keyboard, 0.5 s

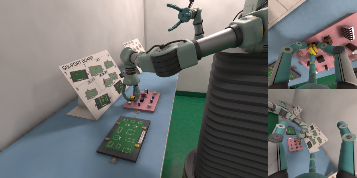R 251 -20 976, -78 7 -62, -62 6 78, 142, tips 0 -82 147, 71 41 147, -71 41 147. L -30 388 720, 0 100 0, 33 0 94, 34, tips 0 25 147, 22 -13 147, -22 -12 147. Base. Camera 420, -2 42 91, 100 6 0

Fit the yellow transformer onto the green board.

L> x25 thumb 0 -5 0 index -6 4 0 middle 5 3 0
